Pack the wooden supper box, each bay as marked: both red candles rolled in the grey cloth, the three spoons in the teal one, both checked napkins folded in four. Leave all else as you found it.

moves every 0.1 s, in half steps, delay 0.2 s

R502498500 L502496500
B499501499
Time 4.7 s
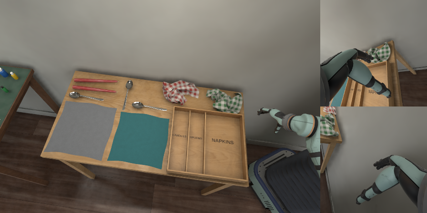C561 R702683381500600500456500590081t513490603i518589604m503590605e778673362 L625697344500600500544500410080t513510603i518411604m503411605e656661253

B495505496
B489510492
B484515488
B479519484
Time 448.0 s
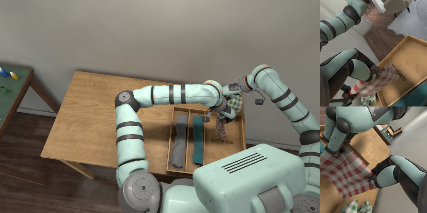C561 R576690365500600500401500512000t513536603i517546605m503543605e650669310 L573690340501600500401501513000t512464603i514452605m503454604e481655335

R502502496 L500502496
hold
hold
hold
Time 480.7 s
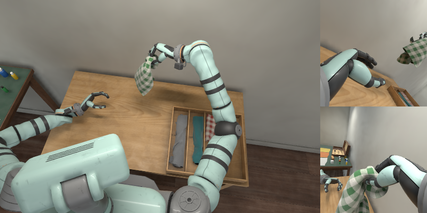C561 R496652384438577488443466574000t513530606i518542605m504542606e567667320 L443711373599495484485508402039t513487605i518435605m503434605e352687307

R484492458500480500500 L516478503505520494500
R485492461500480500500 L516478501507520495500
R487492463500482500500 L518478500507520495500
R487492463498484500500 L520478498507520495500
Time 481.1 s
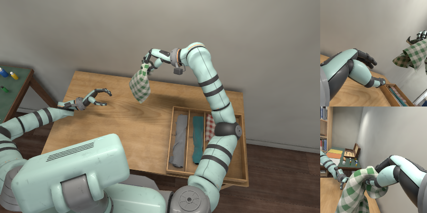C561 R492651375440577479433465565000t513530606i518542605m504542606e568668320 L446706374595492469470513406039t513487605i518435605m503434605e356683314

R487492463498486500500 L524478496507520495500
R487492463500486500500 L526476496507520495500
R487494463500486500500 L529474495507520495500
R487494465500486502500 L531474495505520494500
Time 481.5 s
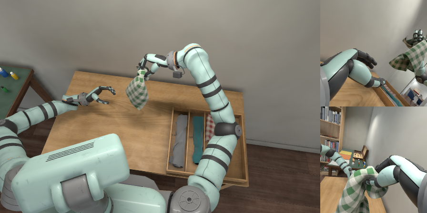C561 R489650367443577472426466557000t513530606i518542605m504542606e567668320 L450702373588489454456519412039t513487605i518435605m503434605e361682321

R487492465500484502500 L535476493505520494500
R487492465500484500500 L535476493507520495500
R487492467500486500500 L533476493507520495500
R487494469500486500500 L533476493507520493500
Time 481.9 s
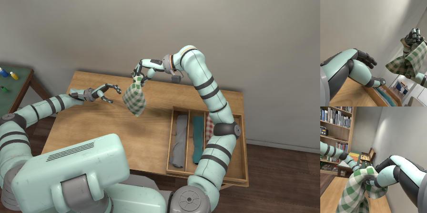C561 R485649359447577465419465547000t513530606i518542605m504542606e566668321 L458697372578488439443526422039t513487605i518435605m503434605e370681328

R489494469500486500500 L533478493505520492500
R491494471500486500500 L531480495505520494500
R490494475500484500500 L529480495507520495500
R492494477500484500500 L525482494507520495500
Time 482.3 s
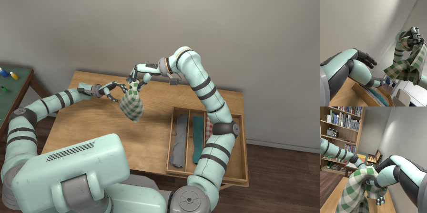C561 R483648353450577461415465540000t513530606i518542605m504542606e566668321 L464693371568487428434531432039t513487605i518435605m503434605e376681333

R494494481500486500500 L520486496507520495500
R495496486500488500500 L516488495507518495500
R497496490500492500500 L508490497502512496500
L502494496
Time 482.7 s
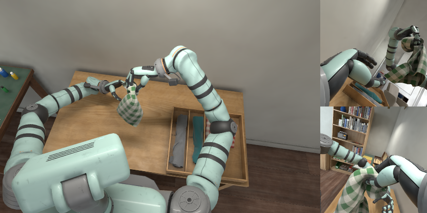C561 R481648349455577455411466530000t513530606i518542605m504542606e563667322 L468690370555488418426537444040t513487605i518435605m503434605e386681337

hold
hold
hold
hold
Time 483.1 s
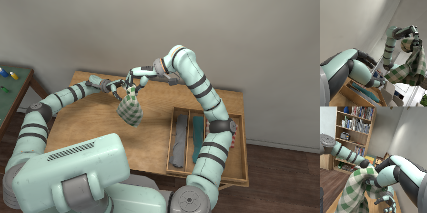C561 R481648348456577454410466528000t513530606i518542605m504542606e563667323 L469689369552487416424538447039t513487605i518435605m503434605e390681339

R500496498 L498496498
R498494496 L496494496
hold
hold
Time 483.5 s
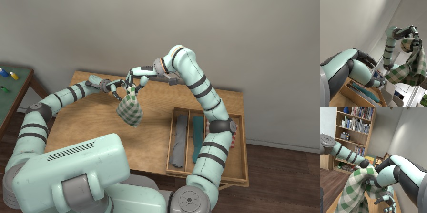C561 R481647348456577454410466528000t513530606i518542605m504542606e563667323 L468689370552487416424538447039t513487605i518435605m503434605e389681339

hold
R500498498
hold
hold
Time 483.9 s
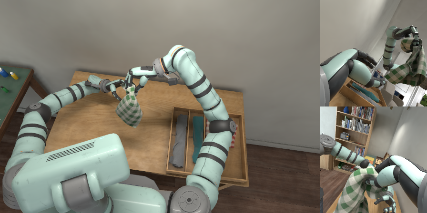C561 R481647348456577454410466528000t513530606i518542605m504542606e562667323 L468689369552487416424538447039t513487605i518435605m503434605e389681339

hold
hold
hold
hold
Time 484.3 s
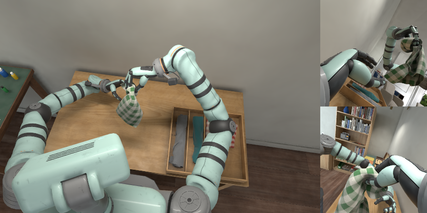C561 R481647348456577454410466528000t513530606i518542605m504542606e562667323 L468689369552487416424538447039t513487605i518435605m503434605e389681339

hold
hold
hold
hold
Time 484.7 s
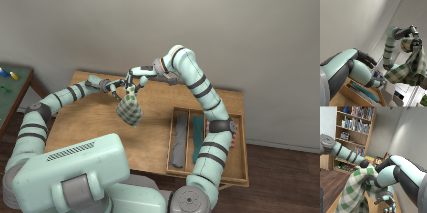C561 R481647348456577454410466528000t513530606i518542605m504542606e562667323 L468689369552487416424538447039t513487605i518435605m503434605e389681339

hold
L505496490
L510494483
L512494477
L512494473
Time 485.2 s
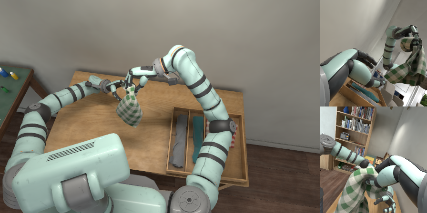C561 R481647348456577454410466528000t513530606i518542605m504542606e562667323 L469689368552487416424538447039t513487605i518435605m503434605e389681338

L515494471
L517492469t500499500m500501500
L517492469
L517494469
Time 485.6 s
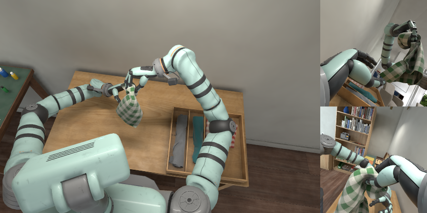C561 R481647348456577454410466528000t513530606i518542605m504542606e562667323 L472688363552487416424538447039t513487605i518435605m503434605e386681337

L517494471
L514494475i500501500
L510494479
L508496483
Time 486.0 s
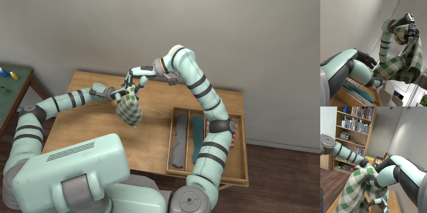C561 R481647348456577454410466528000t513530606i518542605m504542606e562667323 L476687356552487416424538447038t513486605i518435605m503435605e384681336

L505496490
hold
hold
hold
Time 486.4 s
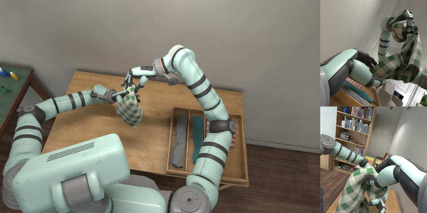C561 R481647348456577454410466528000t513530606i518542605m504542606e562667323 L477687354552487416424538447038t513486605i518436605m503435605e383682336

Lt500494500i500505500m500505500
hold
Lt499494500i500506500m500505500
Lt499494500i500506500m500505500
Lt500494500i500506500m500505500
Lt500494500i500506500m500505500
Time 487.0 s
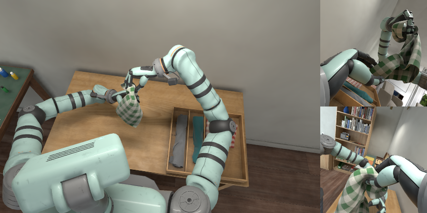C561 R481647348456577454410466528000t513530606i518542605m504542606e562667323 L477687354552487416424538447028t513481605i518441605m503440605e383682336

Lt500495500i500506500m500505500
Lt500494500i500506500m500505500
Lt500494500i500506500m500505500
Lt500494500i500506500m500506500
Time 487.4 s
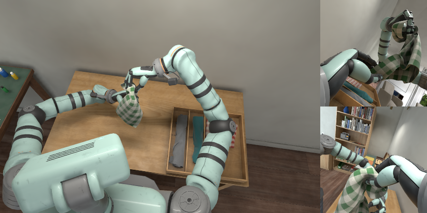C561 R481647348456577454410466528000t513530606i518542605m504542606e562667323 L477687354552487416424538447013t513474605i518449606m503446605e383682336

Lt500494500i500506500m500506500
Lt500494499i500507499m500506499
Lt500493499i500507498m500506499
Lt500493499m500505500
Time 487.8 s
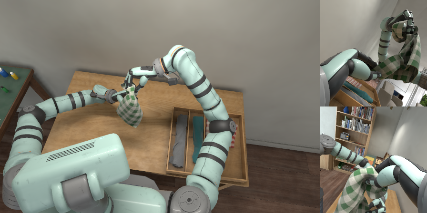C561 R481647348456577454410466528000t513530606i518542605m504542606e562667323 L477687354552487416424538447002t513468605i518454606m503452606e383682336

Li499505498m500505500
Lt501498499i499501499m500505500
Lt502487495i498508497m501503498
Lt503476489i498516493m501506495
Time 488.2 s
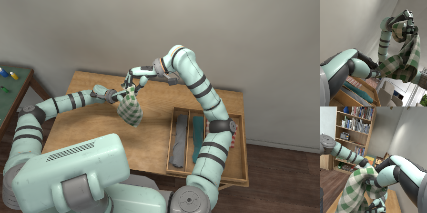C561 R481647348456577454410466528000t513530606i518542605m504542606e562667323 L477687354552487416424538447000t512466605i518456606m503459606e383682336

Lt505467483i497521489m501509493
Lm501509494
hold
hold
Lt505470484m502507496
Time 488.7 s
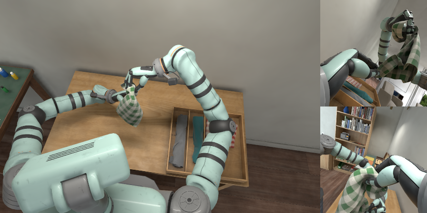C561 R480647348456577454410466528000t513530606i518542605m504542606e562667323 L477687354552487416424538447000t511463605i518458605m503459604e383682336

hold
hold
hold
hold
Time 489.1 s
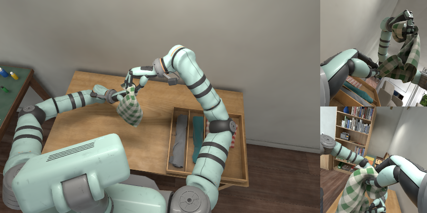C561 R481647348456577454410466528000t513530606i518542605m504542606e562667323 L477687354552487416424538447000t511462605i518458605m502460604e383682336

hold
L500496496
Li497520490
hold
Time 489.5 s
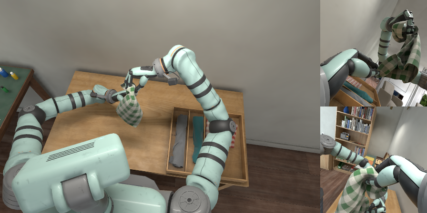C561 R481647348456577454410466528000t513530606i518542605m504542606e562667323 L477687354552487416424538447000t511462605i518458605m503460604e383682336

hold
Lm502509495
hold
hold
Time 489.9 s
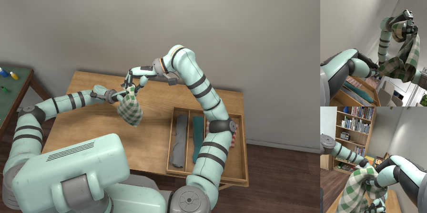C561 R480647348456577454410466528000t513530606i518542605m504542606e562667323 L477687354552487416424538447000t510461604i518459605m502458605e383682336

hold
hold
hold
hold
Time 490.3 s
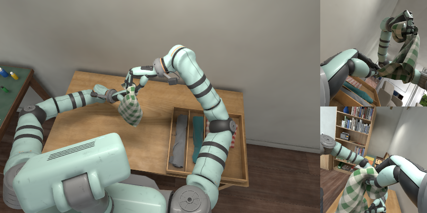C561 R481648348456577454410466528000t513530606i518542605m504542606e562667323 L477687355552487416424538447000t510460604i518459605m501457605e383682336

hold
hold
hold
hold
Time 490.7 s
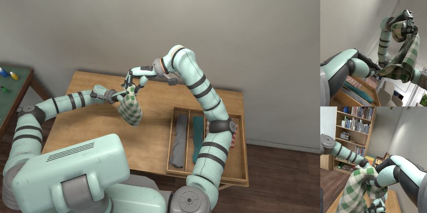C561 R481647348456577454410466528000t513530606i518542605m504542606e562667323 L477687354552487416424538447000t509459603i518459605m501457606e383682336

hold
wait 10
R500492496 L500492498502500500500
R501476494e500474496 L500478496e506482499
R499460494e503450488 L500460496e509464493
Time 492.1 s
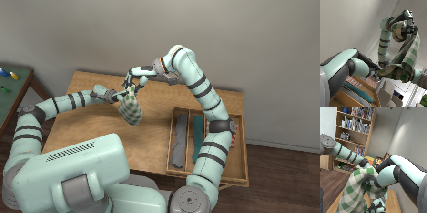C561 R481647348456577454410466528000t513530606i518542605m504542606e562667323 L477687354552487416424538447000t510459603i518459605m501457606e383682336

R499450494e499438486 L501448494e511454491
R501448494e497440488 L501446492e511454491
R502450496e495446490 L500450496e511456493
R500458500e495452491 L500458500e515460493
